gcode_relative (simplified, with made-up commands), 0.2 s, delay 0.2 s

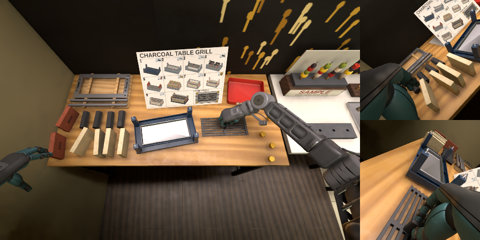R 489 -305 42, 0 -1 -100, 16 99 -1, 3, tips 16 39 124, 21 57 123, 3 57 125, -10 40 66. L 381 443 243, 0 0 -100, -91 42 0, 96, tips 15 12 123, 21 -106 124, 4 -106 125, -13 -107 122. Base. Head -11 66. Camera 218 -12 825, 40 -8 -91, -20 -98 0

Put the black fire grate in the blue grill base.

T1 G91 G1 X0.4 Y-0.4 Z42.9 A0.0 B0.0 C0.0 S0.0
